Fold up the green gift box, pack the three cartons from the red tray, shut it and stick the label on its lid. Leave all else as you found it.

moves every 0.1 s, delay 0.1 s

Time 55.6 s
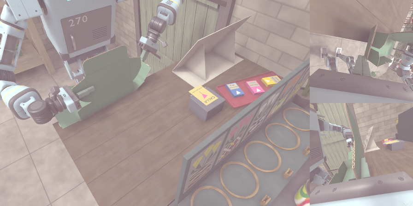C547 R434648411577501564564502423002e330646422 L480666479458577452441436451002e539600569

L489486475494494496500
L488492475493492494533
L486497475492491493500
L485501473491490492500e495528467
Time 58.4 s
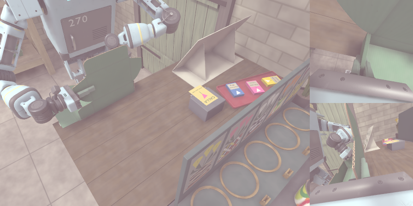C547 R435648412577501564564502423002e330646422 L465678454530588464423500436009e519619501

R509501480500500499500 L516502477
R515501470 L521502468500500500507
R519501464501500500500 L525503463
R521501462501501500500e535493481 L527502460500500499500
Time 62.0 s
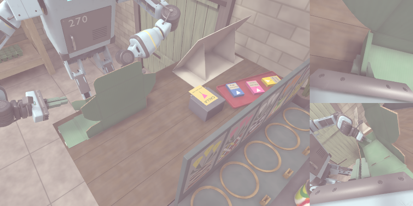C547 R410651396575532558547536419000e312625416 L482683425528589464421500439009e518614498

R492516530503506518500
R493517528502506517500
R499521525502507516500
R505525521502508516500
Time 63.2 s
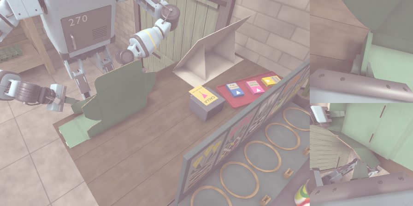C547 R412674413557571542486559420000e309621415 L482682426529588464422500438009e518614498

R509516471511511508500
R519511477510510508500e526515491
R526500482508510507500
R527498489508510506500
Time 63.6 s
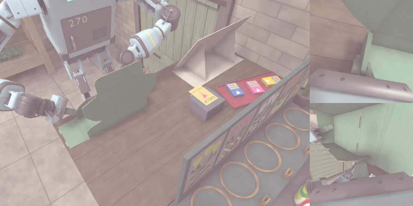C547 R413679402556571543469566431000e317626412 L482683425529589465421501438009e519614498

R529500498508511506500
R529500506508511506500
R526500512507510506500
R520501515507509506500
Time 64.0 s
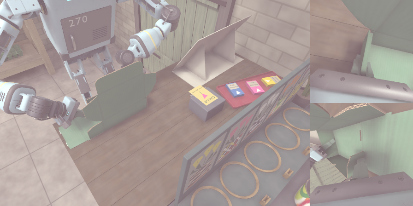C547 R427679399555571543452570447000e327630409 L482683425529589465422501438009e518614498

R514501519505506503500
R510501522
R504501523
R500501521500500500500
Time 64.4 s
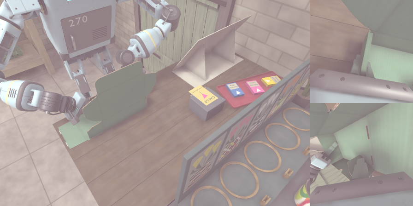C547 R433679407556571543444570456000e331633410 L482683425528589464421501438009e518614498

R499501513
hold
hold
hold
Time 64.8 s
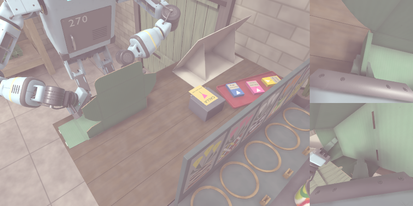C547 R434679413556571543444570456000e329633411 L482683425528589464421501439009e518614498

R500500500
R499500497
R498499478
R495498459
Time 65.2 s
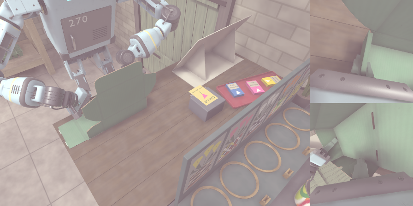C547 R433679412556571543444570457000e329633411 L482683425528589464421500439009e518614498

R482496455499502499500
R469495460498504497500
R467492460496506495500
R476487456496507494500e482484499
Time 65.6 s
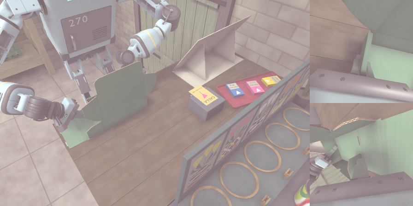C547 R424677394559570540444571457000e326630410 L482683425528589464421500439009e519614498

R489483453496507494500
R500482451496507495500
R514488453496507495500
R527495457496506495500
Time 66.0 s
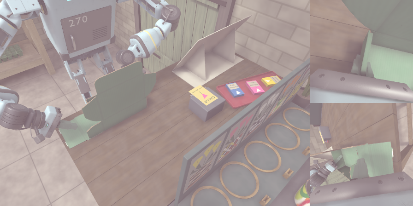C547 R420670373568567529446573458000e323625408 L482683425528589464421500439009e519614498

R536505469497504497500
R539513484
R537522507
R529526525
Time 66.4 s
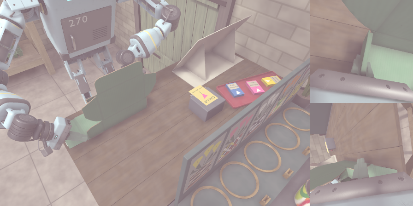C547 R434672363572565523447574459000e339630404 L482683425528589464421501439009e518614498

R508519527
R489507520
R482500517e472496505
R485500522e474495506
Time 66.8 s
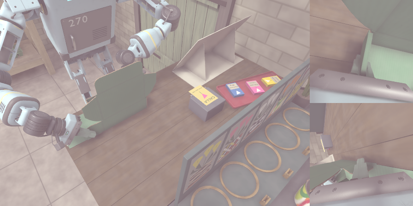C547 R436679373572565523446574458000e338634407 L482683425528589464421500439009e519614498

R491501527e478497507
R498500529
R508501530
R516501527
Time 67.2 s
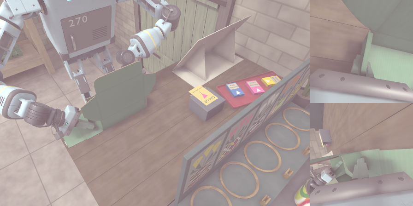C547 R434679384572565523446573458000e329632410 L482683425528589464420500440009e519614498

R521501522
R522500514
R523500507
R523500502
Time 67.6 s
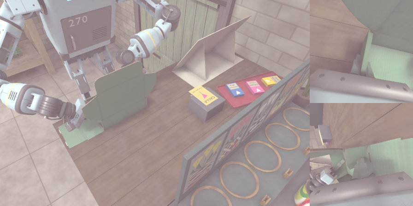C547 R442679392572565523446574458000e332635411 L482683425528589464421500439009e519614498

R522500498
R518500495
R511501495
hold
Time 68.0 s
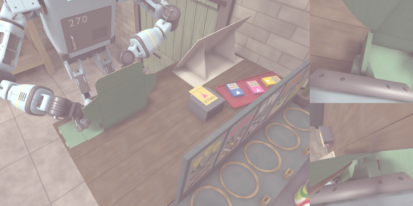C547 R451679391572565523447574458000e340637409 L482683425528589465421501438009e519614498

hold
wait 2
R480499504 L500502499
R461497505 L500500499
R454496494498500502500
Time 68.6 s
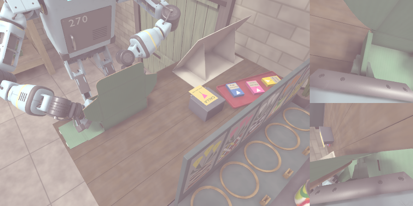C547 R448679391572565523447574458000e338637410 L482683425528589465421500438009e518614498

R458494480496500505500e471477497
R460490473494500507500
R461486472494500508500
R461481475494500509500
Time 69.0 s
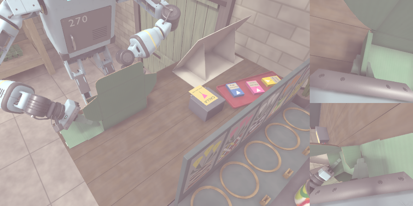C547 R429676385568571519442568455000e324628410 L482682425528589464421500439009e519613498

R462477477493500509500
R462479476493500509500
R462483474494500509500 L500500499499500500500
R461490471494500509500 L501500500497500503500
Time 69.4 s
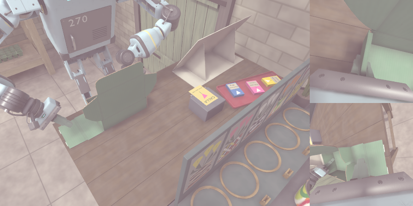C547 R413667375558581511434555449000e315616409 L482682425528589464421500439009e519614498

R464497472494499508500 L501499500494500507500
R478507483496499505500 L501499500492500509500
R495513496 L501499501492500509500
R505515505 L501500501493500509500
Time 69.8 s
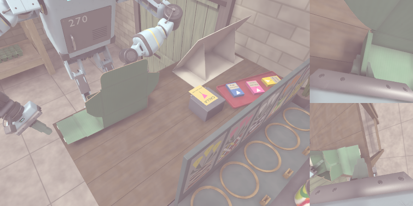C547 R399664365549587506429544445000e311610409 L483682425523588459421492439009e522615503

R511512509 L501500500494500508500
R518507514 L500499500496500505500
R522504517500500499500 L499500500499500501500
R517504513503500496500 L500500500503500496500
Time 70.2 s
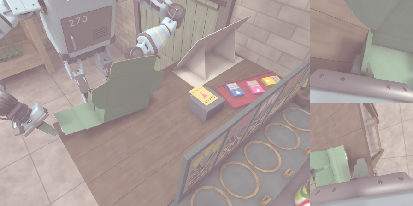C547 R403670368549587505429543445000e313614409 L483682425512586450423476440009e525616509

R507505506506500493500 L499501500506500493500
R503505503507500491500e498502502 L498500499507500491500
R505504504508500491500 L498501498507500491500
R508501506507500491500 L499503499506500492500
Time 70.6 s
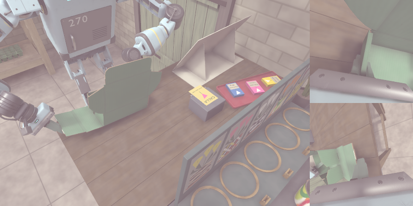C547 R407671371555583510432551447000e314616409 L483682425518588455422485439009e523615504

R510496508506500492500 L499504499505500493500
R515485512502502494500 L500504499503500495500
R519475514498504496520
R520474514496504497500
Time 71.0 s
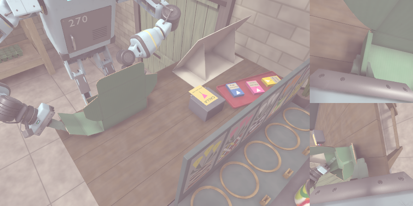C547 R412669375565574516439564453000e313618410 L482683425528589464421500439009e519614498

R520481513496504497536
R520489513496504496500
R521493514495505496530
R522497515495505496500
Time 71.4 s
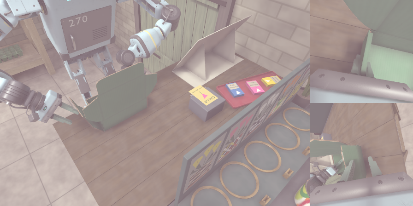C547 R420661381570571507439564453041e313616410 L482683425528589464421500438009e519614498

R524500516495505496500
R524503516496503499500
R523504516496501503500
R521506515494500508500
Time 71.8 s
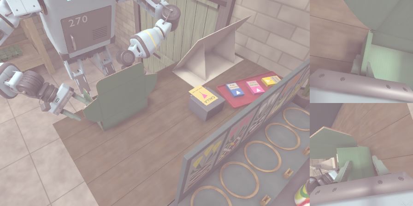C547 R430660387573569497439563452064e316621410 L482683425528589464421500439009e519614498

R518507514490500512500
R513510510488500514500
R509512507488500515500
R506514504489500515500
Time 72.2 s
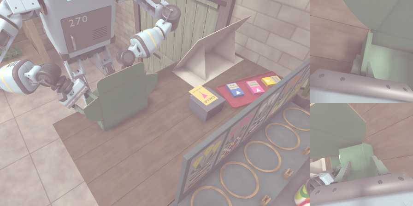C547 R438663393561578488430546445063e327628408 L482683425528589464421500438009e519614498

R505515504488500515494
R502516502488500516500e529506495
R499516500489500516493
R498516498490500514500
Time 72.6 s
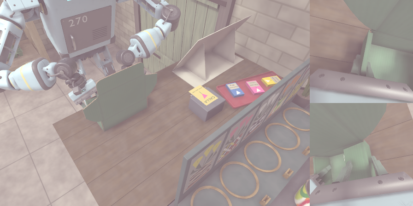C547 R440669394543586473423520440057e340632406 L482683425528589464421500439009e519614498

R498518498491500511490
R497522497495500507500
R496525497499500503490
R495518495500500501488
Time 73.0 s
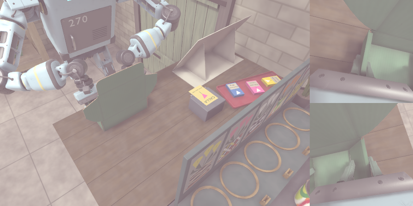C547 R439675394529588462421500439040e347634406 L482683425528589464421500439009e519614498

R495507494500499501469
R495501494
R493500493500500501500
hold
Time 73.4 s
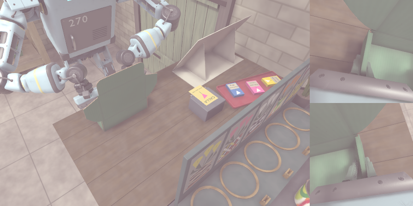C547 R438679392530588463421501438023e344635406 L482683425528589464421500438009e518614498

hold
hold
hold
R500503499500500501497
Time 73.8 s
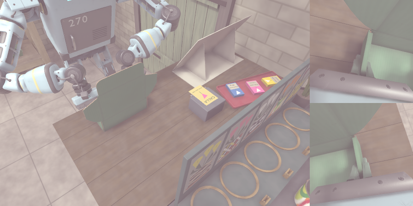C547 R437679391529588462421500439009e344634406 L482683425528589464421500438009e518614498

R500504500
R500508500
R500513500500500500507
R499518499
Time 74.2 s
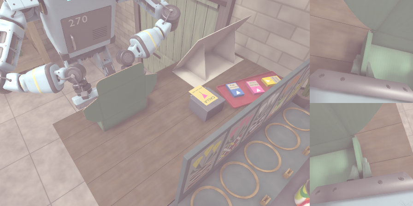C547 R437679391528588462421499439009e344634406 L482683425528589464421500438009e518614498

R499522499
R498524498
R497523498
R497520498
